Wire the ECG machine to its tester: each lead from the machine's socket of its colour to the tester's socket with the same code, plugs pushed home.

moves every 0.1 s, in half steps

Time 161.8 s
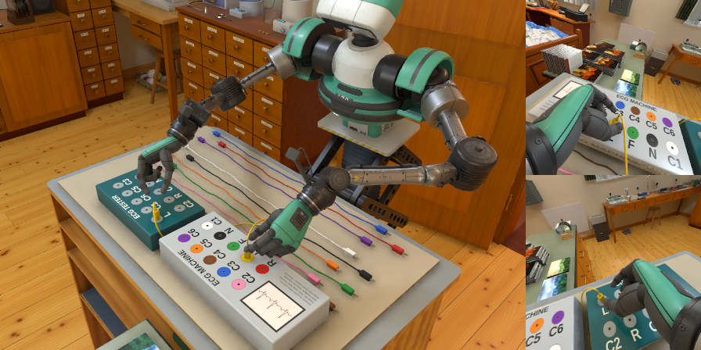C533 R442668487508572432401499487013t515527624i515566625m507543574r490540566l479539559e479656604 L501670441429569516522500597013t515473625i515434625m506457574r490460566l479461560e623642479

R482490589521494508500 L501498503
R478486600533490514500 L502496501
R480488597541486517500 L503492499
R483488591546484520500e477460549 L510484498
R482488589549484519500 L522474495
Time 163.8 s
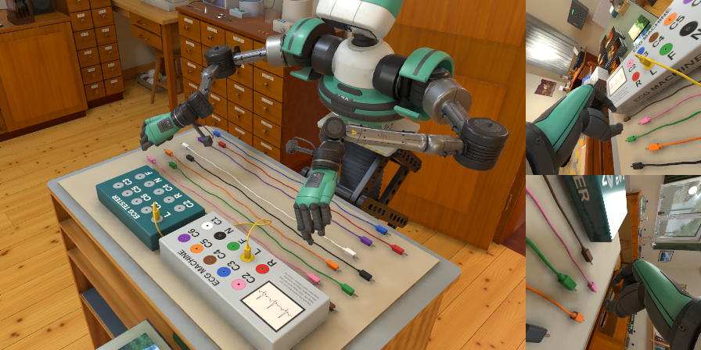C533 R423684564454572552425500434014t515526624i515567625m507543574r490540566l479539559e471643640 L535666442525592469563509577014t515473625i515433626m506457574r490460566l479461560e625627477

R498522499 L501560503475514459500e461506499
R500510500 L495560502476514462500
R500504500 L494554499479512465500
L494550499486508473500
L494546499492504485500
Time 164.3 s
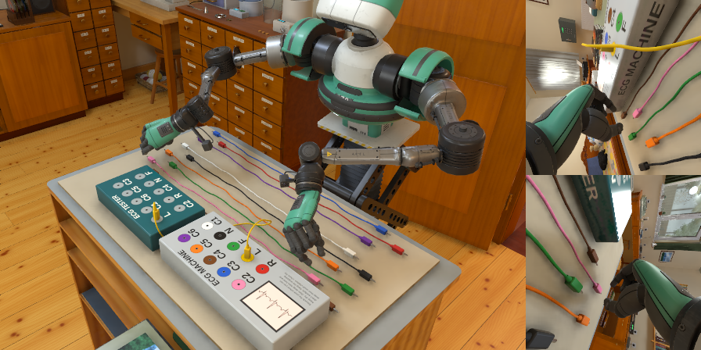C533 R423686564454572552425500434014t515526624i515567625m507543574r490540566l479539559e471644640 L535680442547573451572500570014t515473625i515433626m506457574r490460566l479461560e615631477

L498538499495502493500
L500522500
L500510500
hold
hold
hold
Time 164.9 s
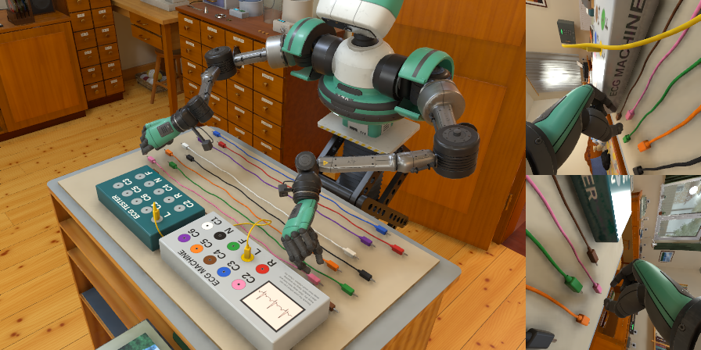C533 R423686564454572552425500434014t515526624i515567625m507543574r490540566l479539559e471644640 L535685442548572449572500569014t515473625i515433626m506457574r490460566l479461560e613633477

R502508496 L500508500
R503516495 L499518502502500501500
R503524493 L499528502
R503528495 L500530500
R502526496 L500526500
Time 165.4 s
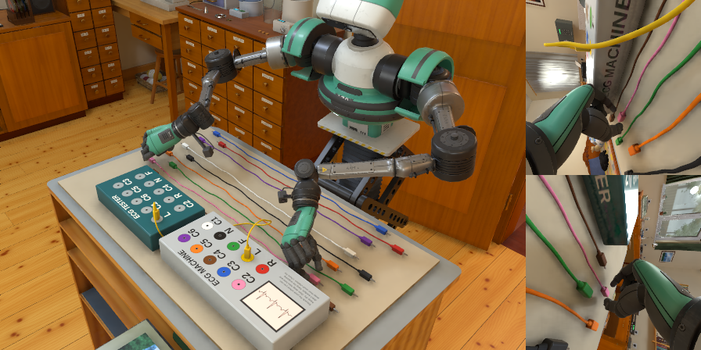C533 R424692563454572552425500434014t515526624i515567625m507543574r490540566l479539559e472646639 L535691442548572450572500569014t515473625i515433626m506457574r490460566l479461560e612635478

R500518500499500502500 L499516502e493500501
R500510500 L499510502
L500504500
hold
R502500501
hold
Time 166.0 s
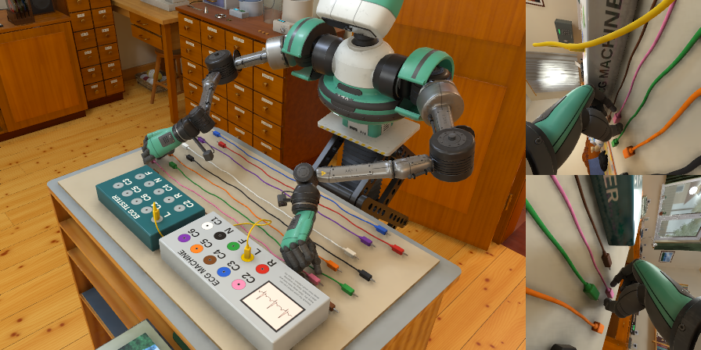C533 R424694563454572552425499434014t515526624i515567625m507543574r490540566l479539559e472647638 L534693442548572450572500569014t515473625i515433626m506457574r490460566l479461560e612635478

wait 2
Rt500504500i500495500 L503498499t500493500i500505500
L504498497500502500500
Rt500504500i500495500 L503498499t500493500i500506500
Rt500504500i500495500 L502498501500502500500t500494500i500506500
Ri500495500 Lt500494500i500506500
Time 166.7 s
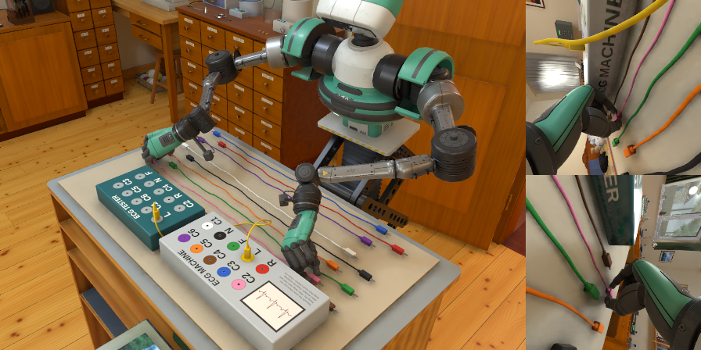C533 R424694563454572552425499434007t515531624i515562626m507543574r490540566l479539559e472647639 L535693442547572449573500568003t515466625i515439626m506457574r490460566l479461560e613635478

Rt500503500i501494500 Lt500498500i500503500
Rt500503500i501494500 Lt501489496i502511496m500500499r500499499l500500499
Rt500499500i500498499 Lt503479491i504521491m500500497r500500497l500500497
R500500500t501510497i502489496m500500499r500500499l500500499 Lt504471486i506527486l501500497
Rt502520493i503480491m500500497r500500497l500500498 Li505526487m500500497r500500497
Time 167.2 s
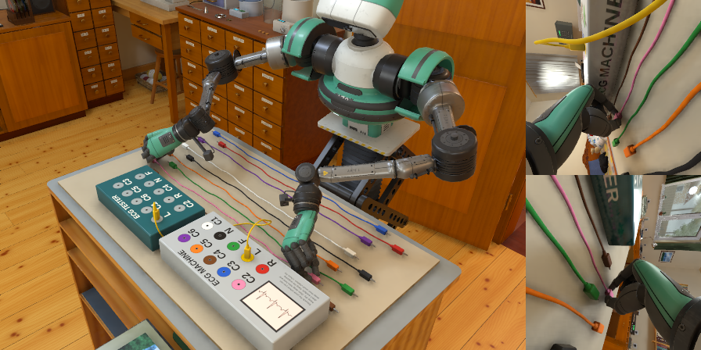C533 R424694563454572552425499434003t515532624i516557625m507543574r490540566l479539559e472647638 L535692441547572449573500568000t515463624i516442625m506457572r490460564l479461557e613635478

Rt503528488i505474487l501500497 Li505527487m500500497r500500497l501499497
Rm500500497r500500497 Lt503472488m500500497r500500497
Ri505474487m500500497r500500497l501501498 Lm500500497r500500497l500500498
Rt504526489m500500497l500500498 Lm500500497r500500497l500500498
R500494500m500500497r500500497l500500498 L500494500
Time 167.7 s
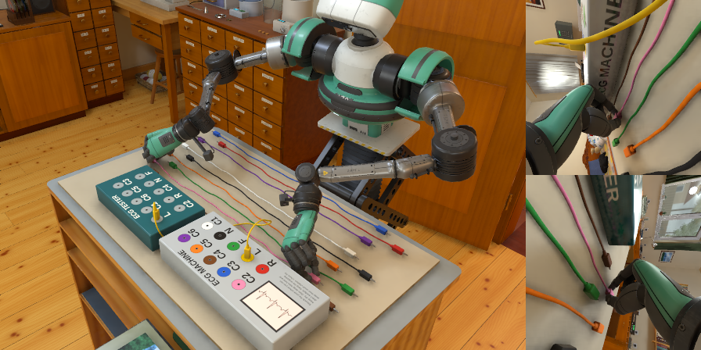C533 R424694563454572552425499434000t514535623i517556625m507544569r490540561l479540555e472647638 L535692442547572449573500568000t515463624i516441625m506456567r490460559l479461554e613635478

R500472500498500499500 L500474500501498503500m500500497r500499498l500499498
R500442500495502497500m500500497r500501497l500501498 L501446498505496509500
R501406503480506490500e493464519 L504422497514494522500
R501380503466512483500m500500497r500501498l500501498e493454528 L506410496521488535500t505472488m500499498r499499499l500499499
R502370496456514481500 L506406496525486541500
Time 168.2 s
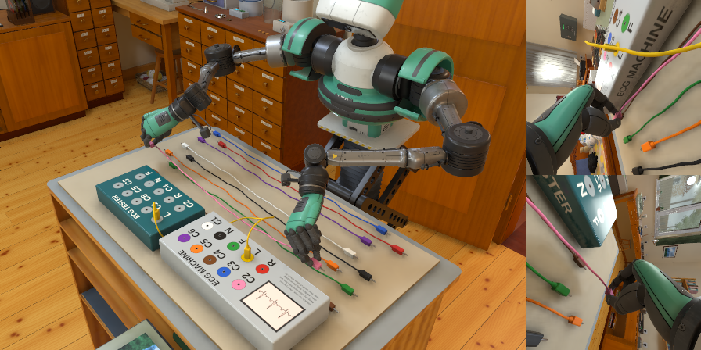C533 R424676562461581543422496438000t515535624i517556625m507544565r490541558l479540552e471640642 L535678441538583458569505572000t515463624i516441625m507456564r490459557l479459552e619631477

R507378481452516479500 L504410495526486543500
R522408450453516477500t505526489m500501498r499501499l500501499 L497414492526486543500r500499499e539476501
R536440420453516477500 L488420488524486543500e526478501
R543468401453516477500 L471430477525486541500
R544482395452516479500 L456444468527486542500
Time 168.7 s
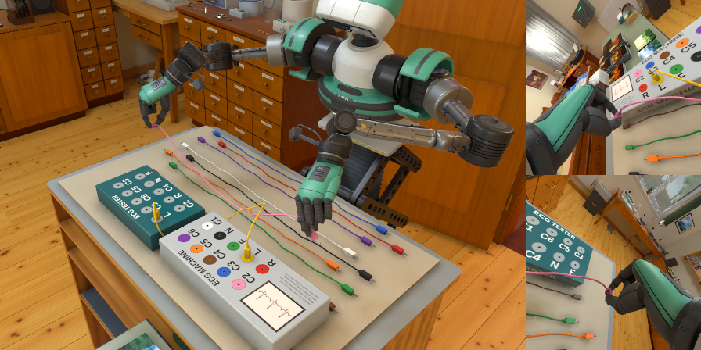C533 R431655546484598508412489453001t515534624i517556625m507545563r490542556l478542551e469638635 L531657439505598482556512582000t515463624i516441625m507455563r490458556l478459551e627626477

R547490394452516479500e500516440 L444462464526486543500
R546490396452516479500 L436476462524486543500
R548488396452516479500 L435484460524484543500
R548490396453516477500 L435488460524484543500
R549492395452516479500 L435492460523486544500
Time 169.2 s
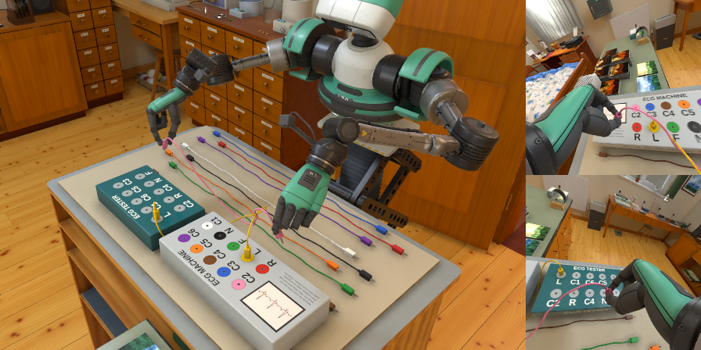C533 R445652516502594466404492472001t515534624i517556625m507545563r490542556l478542551e471643619 L513650430468595503539510591000t515463624i516441625m507455563r490458556l478459551e618628476

R548496396452516479500 L434498462523486544500e461516503
R546514400452516479500 L440520464526486543500e467524504
R540536408454514480500 L449542469524486543500e475536506
R523566438467510486500 L468568478520488536500e493548505
R508578470479506492500 L486574489513490528500e508544506
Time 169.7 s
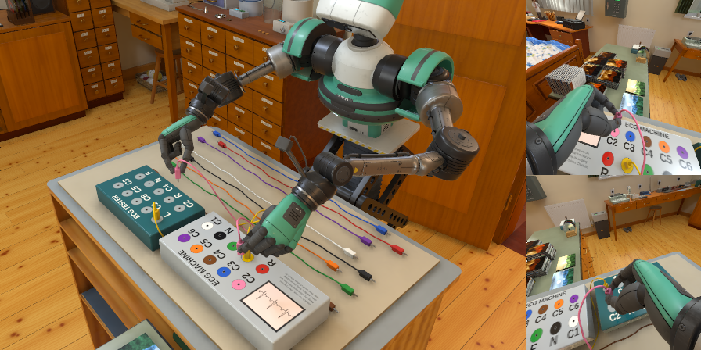C533 R456658491511573432401501486001t515534624i517556625m507545562r490542556l478542551e477654607 L498656422434573516526502597000t515463624i516441625m507455563r490458556l478459551e611635478

R501576494491504496500 L497570496508494515500
R498554499 L497548501
R497532501 L497530501
R500516500 L500516500
R499506502 L501506498
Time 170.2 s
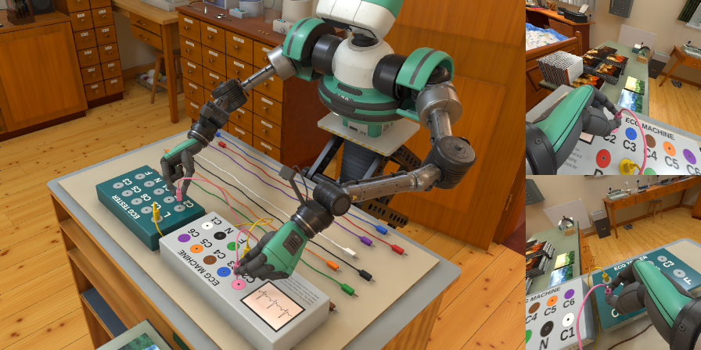C533 R456671489511570429401503487001t515534624i517556625m507545562r490542556l478542551e480661609 L497668421429568517523500597000t515463624i516441625m507455563r490458556l478459551e611641479

L502502501
R499500502
hold
L500500500
Rt506526489r500501499
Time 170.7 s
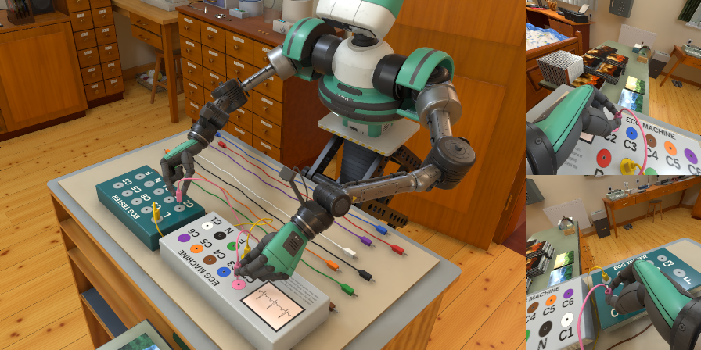C533 R456672489511570429401503488001t515534624i517556625m507545562r490542556l478542551e480661609 L497669421429568517523500597000t515463624i516441625m507455563r490458556l478459551e611641479

R500498500499500502500 L500500500
R499504502 L503506499
R498510504498500504500e497500507 L504512500
R496510503 L504514500
R499508502 L502512501
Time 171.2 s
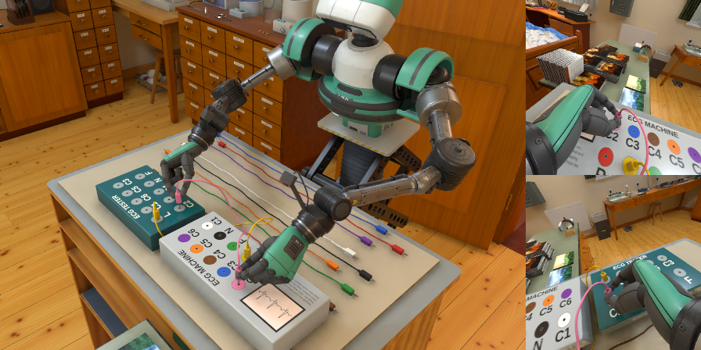C533 R455673490510569429401501487001t517534624i517556625m507545562r490543556l478542551e479661610 L497671421429568517523500597000t515463624i516441625m507455563r490458556l478459551e612642479

R500508500 L500508500
R500510500 L500508500
R500512500 L502510501
R500512500 L502514501
R500514500 L500514500
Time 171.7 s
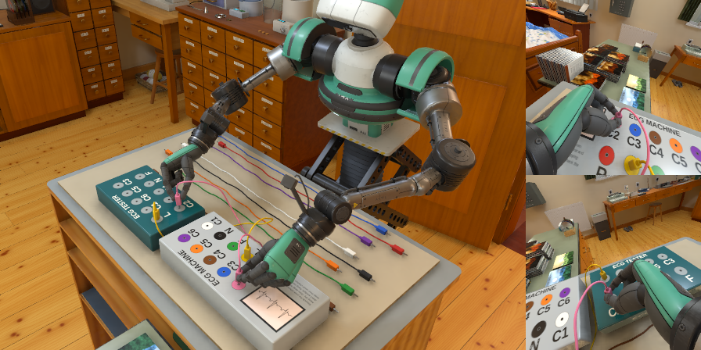C533 R455675490509569428401500487001t518534624i517556625m507545562r490543556l478542551e480662611 L498673421429568517523500597000t516463624i516441625m507455563r490458556l478459551e612643479

R500516500t501526489 L498514499
hold
hold
hold
hold
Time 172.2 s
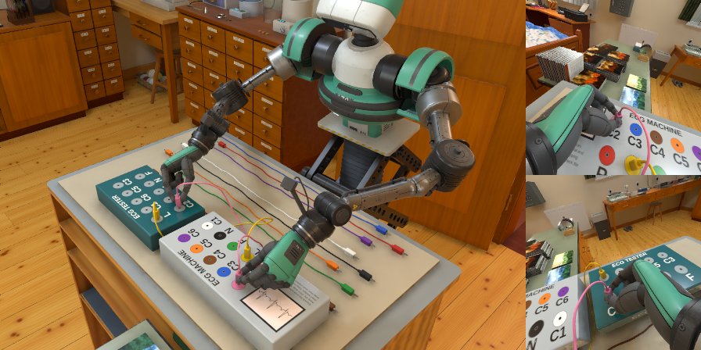C533 R455676490509569428401500487001t517534624i517556625m507545562r490543556l478542551e480662611 L498674421429568517523500597000t516463624i516441625m507455563r490458556l478459551e612644479

hold
R501508498t502530486i505470484 L497510501t504468484i506531484r500499500
R503512499t503533483i506467481 L496514500t505465481i507534481
R502520496t503534483i507466480 L496520500t505464481i507535481
R501526494 L495528502
R503532493 L494534504
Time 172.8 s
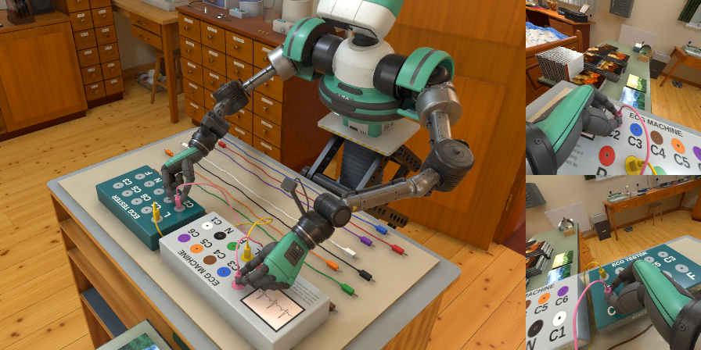C533 R455677490509568428401500488000t518535623i516556625m507545562r490543556l478542551e481663611 L497675421428568516523501597000t518462624i516441625m507455563r490457556l478459551e611644480

R503538493 L492540503
R502538496 L493540501t501466482i507536480
R497530496 L495536497
R495528493 L491534496
R494528490 L488534497
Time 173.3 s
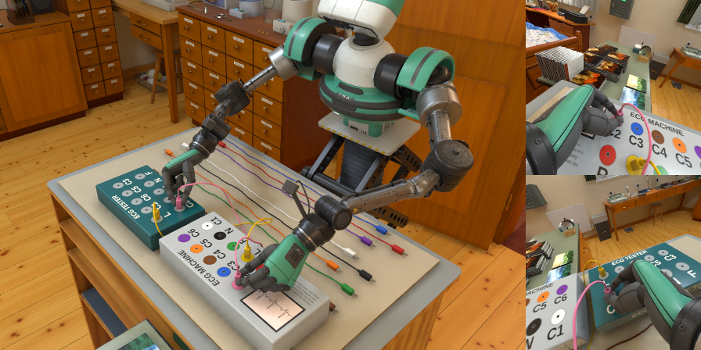C533 R455679490509568427401499487000t518535623i516556625m507545562r490543556l478542551e481664611 L498676421427567516523502597000t521462624i516441625m507455563r490457556l478459551e611645480

R495528487 L487534498
R500528487 L487534500
R499528488 L488534501
R497528492 L491534500
hold
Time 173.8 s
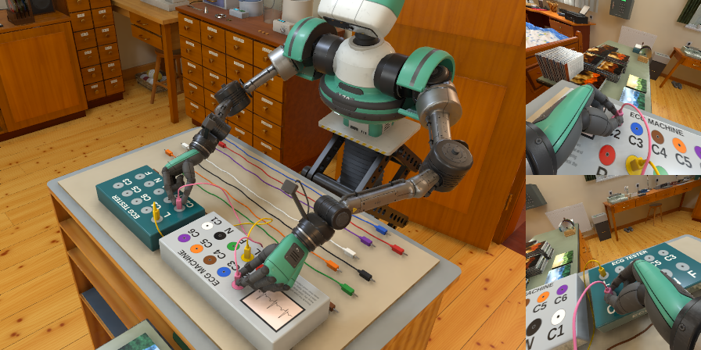C533 R455679490509568427401499487000t518535623i516556625m507545562r490543556l478542551e481664611 L498676421427567516523502597000t521462624i516441625m507455563r490457556l478459551e610645480

hold
R498514495 L493518501
R499500497 L496504500
R499494497 L497498501
R500492500 L499494502t500465481
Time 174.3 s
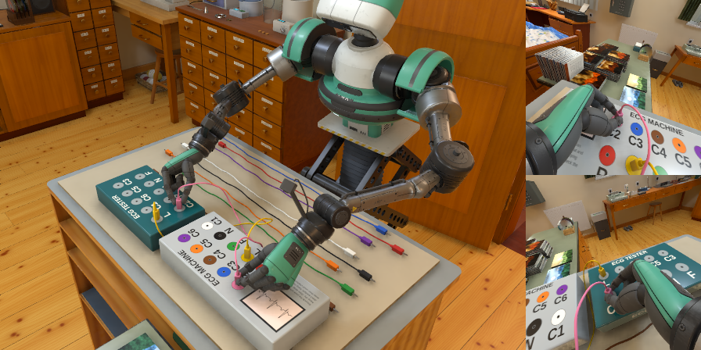C533 R455678490509569428401501488001t517535624i516556625m507545562r490543556l478542551e481664611 L497675421429568516523500597000t520462624i516441625m507455563r490457556l478459551e611645479

R500492500e496490500 L499494502
hold
L499496502
hold
L499500502
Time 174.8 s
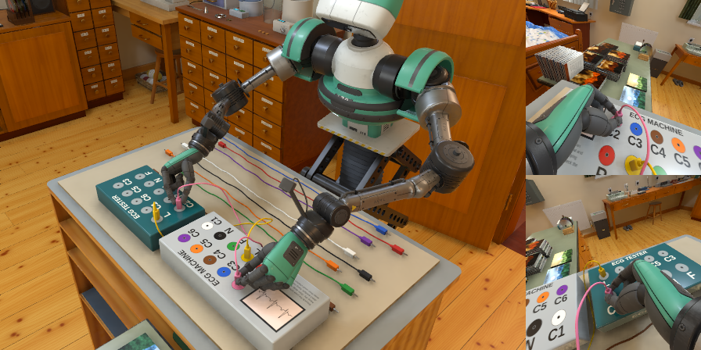C533 R455678490510570429401501488001t516535624i516556625m507545562r490543556l478542551e480663611 L497675421429569517523500597000t518462624i516441626m507455563r490457556l478459551e611644479

R502498501 L500516504t503465481e500500500
R500502500 L501534507
L500546509
R500502500 L497552510
L498552508
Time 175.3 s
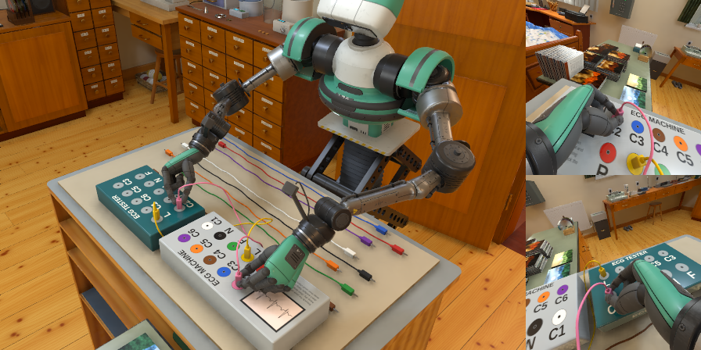C533 R456678490509569428401501487000t516535623i516556625m507545562r490543556l478542551e480663611 L498678421428567516522502597000t522461624i516441626m507455563r490457556l478459551e612645480

L498532504
L497532501
R498502499t506534483 L493532501
L492532503
L490532506
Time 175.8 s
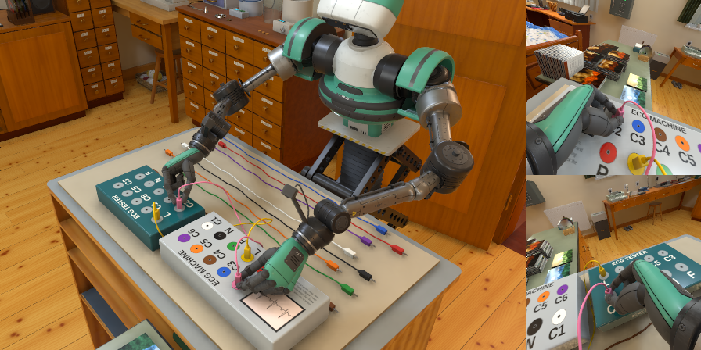C533 R456678490509569428401500487000t516535623i516556625m507545562r490543556l478542551e480663611 L498678421427567516523502597000t522462624i516441625m507455563r490457556l478459551e611646480

L493532505
L495532506
L496532505
hold
hold
L496516505
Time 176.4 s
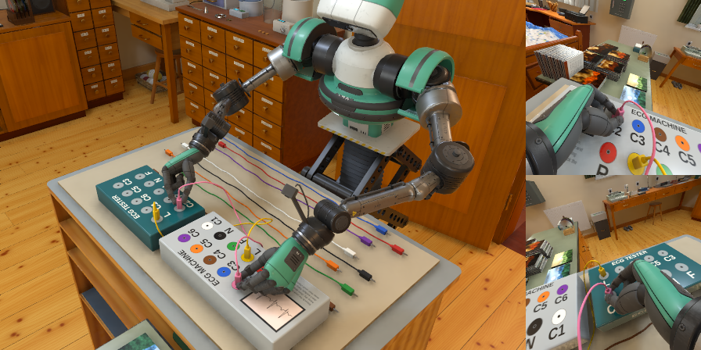C533 R456678490509569428401500487000t516535623i516556625m507545562r490543556l478542551e480663611 L498678421427567515523502597000t522461624i516441626m507455563r490457556l478459551e612646480

Rt507534483 L498502504
R498502499 L499496502
L499492502
L499492502
hold
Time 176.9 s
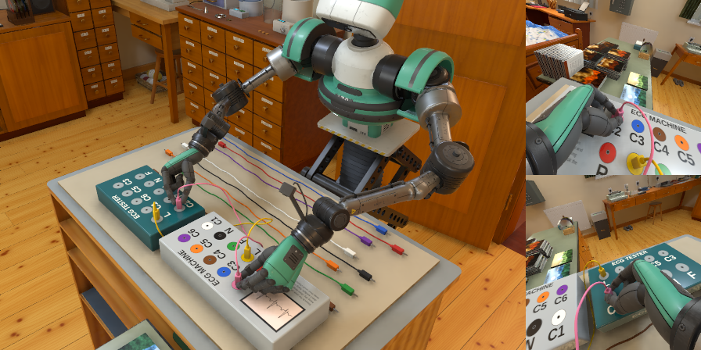C533 R455678490510569428401501487001t517535624i516556625m507545562r490543556l478542551e480663611 L498678421429569517523500597000t520461624i516441626m507455563r490457556l478459551e612645480

hold
Rt503518493i503482492 L499498502t500482493i504520492
R500500500t500501500i500499500 L501502503t501500500i500501500
Rt500499500i500501500 Lt500501500i499499500
R500496500t500499500i500501500 L502496501t500501500i499499500
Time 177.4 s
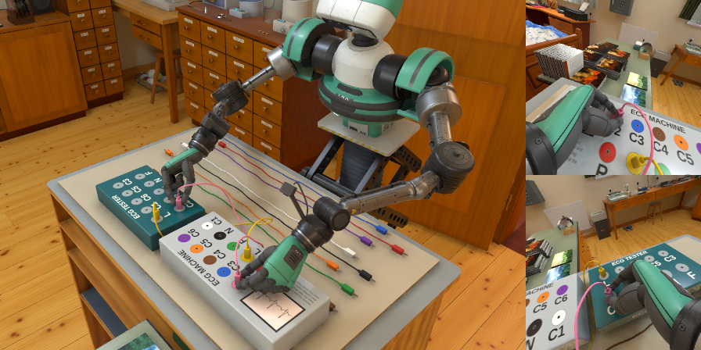C533 R455678490510569429401501487004t517532624i516558626m507545562r490543556l478542551e480663611 L498678421429568517523500597002t520464624i515438626m507455563r490457556l478459551e612645480

R500478504t501499499i500501499 L504480500t500501499i500499499
R500454513502500501500t501498500i500502500 L512460497499500497500t500502499i500499499
R502424541511496505500t500493500i499509500m500499504r500499504l500499503 L536434495494504486500t498510500i499493499m500500502r500501502l500500502
R505406567522492509500t498494501r500499503e466450528 L556418498484508472500t496511501i499494500m500501507r500502506l500501503e536448486
R507412583535488515500m500499508r500498507l501498506e465438532 L560418513478512463500t496507501i499497500m500500505r500501505l500502506e537442489
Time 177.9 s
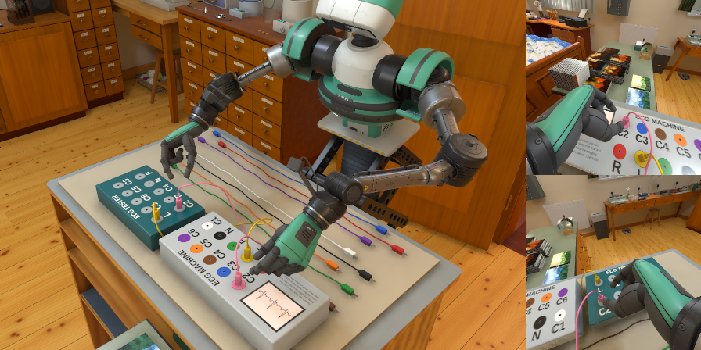C533 R455662500508577437401497484014t516526624i515566625m507544566r490542559l478541554e476657615 L506663421439578513527504596014t517473624i515432625m507456567r490459560l478459554e617638478

R508436590546484520500t499499500m500500505r500499504 L555434533474514457500m500500503r500501503
R496468600550484522500l500500503 L555462551473516454500i500501500m500501504r500500502l500500503
R484494608551484523500m499500502r500500502l500500502 L563488559473516454500r500500502l501500502
R477506611552484521500t499500500m499500502r500499503 L565502563475516455500m500501504r500500502
R477508613552482521500m500500502r500500502 L567506563476516453500r500500502
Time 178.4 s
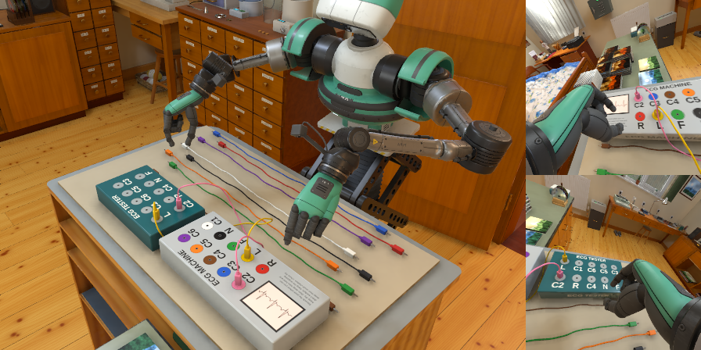C533 R452657529496597476406488467015t515526624i515568625m506543572r490540565l478539558e470645627 L524657434476597498543512590014t516474625i515432626m507457573r490459564l479461558e627630477

R478510614551482523500m500500502r500500502l501500501e495466571 L567510563474514452500m500499502r500500502l500500501
R478510614550484522500m500500502 L567512563473514454500
R477508613550486522500 L567512563473516454500r500501501e527484504
R477510611550484520500 L567516563476516453500e522486504
R480514610552484521500 L564526562476514453500e516494503
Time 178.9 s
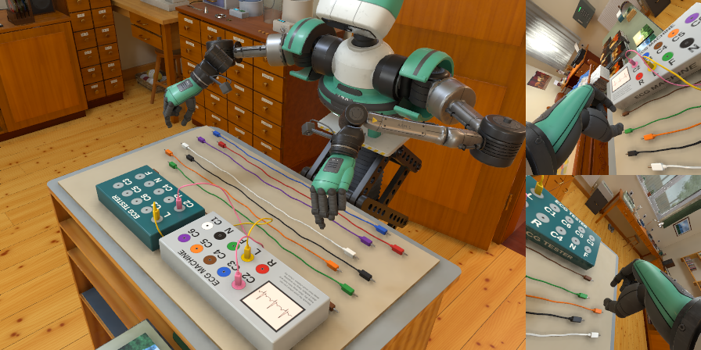C533 R445660560476595519415489448015t515526624i515568625m506543573r490540566l479539559e471637646 L543659450515596475559512580015t516474625i515432625m507457574r490460566l478461559e635626478

R483522609550484522500 L561538558474514452500
R493550597550486522500 L553560552474516452500
R505576578548486521500 L541576544475514455500
R516590550541488517500 L528584534479512461500
R519590529530492512500 L521580526483510470500
